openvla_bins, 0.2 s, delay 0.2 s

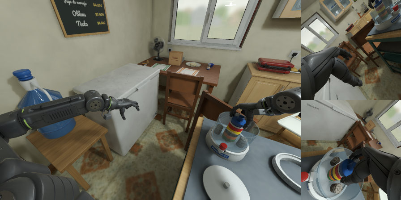R 394 91 497, 1 83 56, -9 -56 82, 60, tips 13 3 104, 20 76 105, 6 75 105, -8 34 55, -18 33 49. L -102 71 587, 25 67 70, -77 58 -28, 72, tips 12 3 104, 20 -81 105, 5 -82 105, -9 -34 55, -18 -33 50. Base. Head 30 35. Camera 557, 0 -81 -58

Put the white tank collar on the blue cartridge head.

128 128 128 129 79 94 192 128 128 128 128 128 128 128 128 128 128 128 128 128 128 128 128 128 128 128 128 128 228 128 128 128 128 128 128 128 128 128 128 128 128 128 128 128 128 128 128 128 128
